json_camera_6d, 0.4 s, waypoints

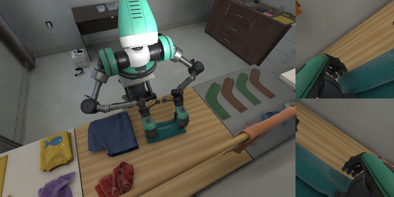R 38 222 928, 14 70 70, 35 63 -70, 48, tips 15 15 124, 21 78 125, 4 79 125, -12 79 122, -28 80 109. L 209 175 967, -3 75 66, -35 -63 69, 49, tips 15 -15 124, 21 -79 125, 4 -78 126, -12 -79 122, -28 -81 109. Base. Camera 1738, 1 -61 -80
{"right": {"position": [0.038, 0.222, 0.928], "rotation": [0.927, -0.341, 0.157, 0.349, 0.628, -0.696], "gripper": 0.048, "thumb": [0.015, 0.015, 0.124], "index": [0.021, 0.078, 0.125], "middle": [0.004, 0.079, 0.125], "ring": [-0.012, 0.079, 0.122], "little": [-0.028, 0.080, 0.109]}, "left": {"position": [0.209, 0.175, 0.967], "rotation": [-0.935, 0.210, -0.287, -0.354, -0.627, 0.694], "gripper": 0.049, "thumb": [0.015, -0.015, 0.124], "index": [0.021, -0.079, 0.125], "middle": [0.004, -0.078, 0.126], "ring": [-0.012, -0.079, 0.122], "little": [-0.028, -0.081, 0.109]}, "base": [0.000, 0.000, 0.000]}

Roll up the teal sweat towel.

{"right": {"position": [0.048, 0.248, 0.918], "rotation": [0.938, -0.314, 0.143, 0.345, 0.841, -0.416], "gripper": 0.048, "thumb": [0.015, 0.015, 0.124], "index": [0.021, 0.078, 0.125], "middle": [0.004, 0.079, 0.125], "ring": [-0.012, 0.079, 0.121], "little": [-0.028, 0.080, 0.109]}, "left": {"position": [0.219, 0.202, 0.956], "rotation": [-0.923, 0.232, -0.307, -0.349, -0.840, 0.415], "gripper": 0.048, "thumb": [0.015, -0.015, 0.124], "index": [0.021, -0.079, 0.125], "middle": [0.004, -0.078, 0.126], "ring": [-0.013, -0.079, 0.121], "little": [-0.028, -0.081, 0.109]}, "base": [0.000, 0.000, 0.000]}
